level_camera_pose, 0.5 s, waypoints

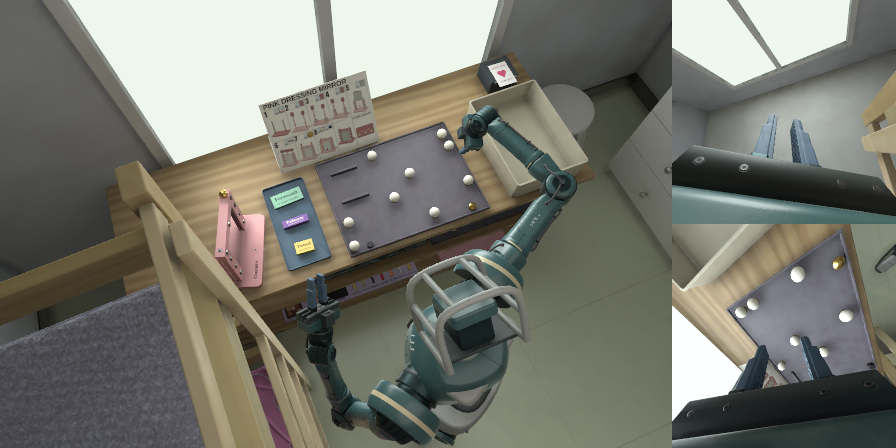R 341 1523 974, -15 97 20, 3 21 -98, 46. L -123 1233 400, -2 -69 73, -67 -53 -52, 20. Base. Camera 1800, -5 91 41, 100 6 0
R585881493485597520503521402046 L469808350498431573433447448020 B500500500

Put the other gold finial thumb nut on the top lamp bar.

R598898483479595523580530448046
